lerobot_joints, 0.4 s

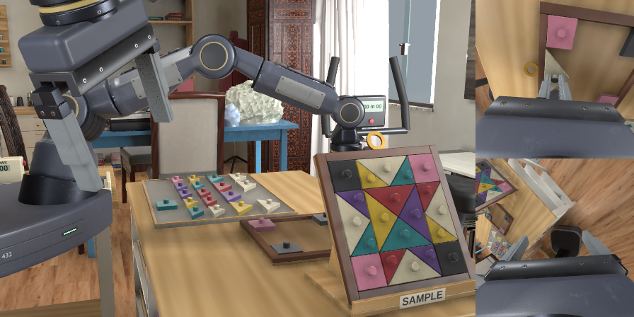R joints 6 43 9 42 -3 95 -3, 603 -236 1125, 0 39 -92, 4 -92 -39, 110. L joints 20 60 -17 44 -3 68 -71, 594 485 865, 0 0 -100, -70 -71 0, 14. Torso joints 530. Base. Camera 919 -591 1197, -48 86 -19, 87 49 -1
{"right_j1.pos": 6.4, "right_j2.pos": 42.9, "right_j3.pos": 8.6, "right_j4.pos": 41.8, "right_j5.pos": -3.1, "right_j6.pos": 95.5, "right_j7.pos": -2.7, "right_grip.pos": 100, "left_j1.pos": 19.9, "left_j2.pos": 59.6, "left_j3.pos": -17.4, "left_j4.pos": 44.3, "left_j5.pos": -3.0, "left_j6.pos": 67.6, "left_j7.pos": -71.3, "left_grip.pos": 13, "t1.pos": 530.5, "forward.pos": 0.0, "left.pos": 0.0, "turn_left.pos": 0.0}

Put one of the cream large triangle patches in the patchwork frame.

{"right_j1.pos": 6.4, "right_j2.pos": 43.0, "right_j3.pos": 8.6, "right_j4.pos": 41.8, "right_j5.pos": -3.1, "right_j6.pos": 95.5, "right_j7.pos": -2.7, "right_grip.pos": 100, "left_j1.pos": 21.0, "left_j2.pos": 61.8, "left_j3.pos": -17.2, "left_j4.pos": 44.1, "left_j5.pos": -2.9, "left_j6.pos": 65.5, "left_j7.pos": -71.4, "left_grip.pos": 10, "t1.pos": 530.5, "forward.pos": 0.1, "left.pos": 0.0, "turn_left.pos": 0.0}
